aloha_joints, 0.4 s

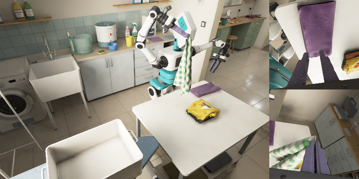R joints 8 139 33 58 -16 93 -55, 368 -305 637, 63 57 -54, 78 -45 44, 2. L joints 130 74 -109 120 -50 81 -55, 348 210 191, -1 -49 -87, 98 -17 8, 28. Torso joints 264. Base. Camera 1058 -1193 952, -68 45 -57, 57 82 -3
[2.263, 1.290, -1.903, 2.089, -0.875, 1.406, -0.961, 0.22, 0.133, 2.431, 0.578, 1.006, -0.282, 1.616, -0.962, 0.01, 0.264, 0.000, 0.000, 0.000]

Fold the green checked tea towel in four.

[2.247, 1.313, -1.879, 2.080, -0.783, 1.321, -0.996, 0.26, 0.120, 2.437, 0.619, 1.027, -0.308, 1.616, -0.686, 0.01, 0.264, 0.000, 0.000, 0.000]
